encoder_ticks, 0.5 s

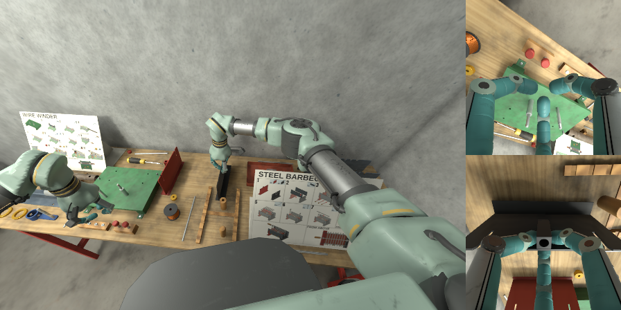R joints 80 9 -97 62 -123 93 73, 587 -39 942, 0 0 -100, -69 72 0, 8, tips 0 -15 145, 13 8 145, -4 4 145. L joints 51 67 -56 111 -141 113 140, 419 394 987, -1 0 -100, -74 67 0, 17, tips 0 17 133, 14 -9 133, -15 -8 133. Torso joints 485. Base. Camera 108 -11 1522, 68 -12 -72, -16 -99 0
2957,2151,945,2756,653,3102,2877,8,0,-15,145,13,8,145,-4,4,145,2633,2813,1409,3306,443,3335,3637,17,0,17,133,14,-9,133,-15,-8,133,485,0,0,2048

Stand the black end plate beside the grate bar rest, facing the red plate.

2952,2149,943,2752,652,3097,2873,37,-2,15,123,-26,-14,105,32,-15,107,2632,2813,1410,3307,443,3335,3638,17,0,17,133,14,-8,133,-15,-8,133,486,0,0,2048
